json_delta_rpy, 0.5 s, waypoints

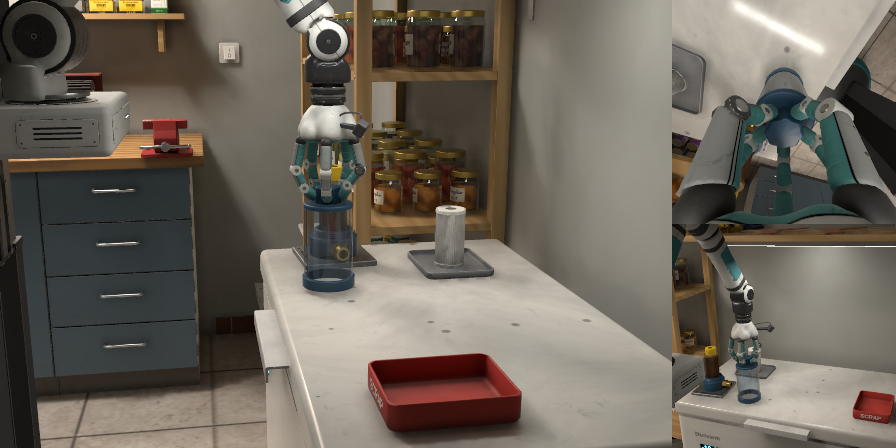R 514 -53 173, 0 0 -100, -87 50 0, 36, tips 0 -26 145, 25 -7 145, 15 22 146, -16 21 146, -24 -9 146. Base. Camera 315 -1400 445, 15 96 -23, 99 -16 0

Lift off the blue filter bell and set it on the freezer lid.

{"arm": {"position": {"x": -1.3, "y": -0.1, "z": -7.2}, "rotation": {"roll": 0.1, "pitch": -0.3, "yaw": 1.1}, "grip": 0.13, "thumb": {"thumb_x": 0.0, "thumb_y": 21.9, "thumb_z": -12.0}, "index": {"index_x": -29.9, "index_y": 8.6, "index_z": -18.9}, "middle": {"middle_x": -18.6, "middle_y": -28.3, "middle_z": -21.0}, "ring": {"ring_x": 21.4, "ring_y": -25.9, "ring_z": -21.1}, "little": {"little_x": 32.1, "little_y": 12.1, "little_z": -22.0}}, "base": {"forward": -0.1, "left": -0.1, "turn_left": 0.0}}
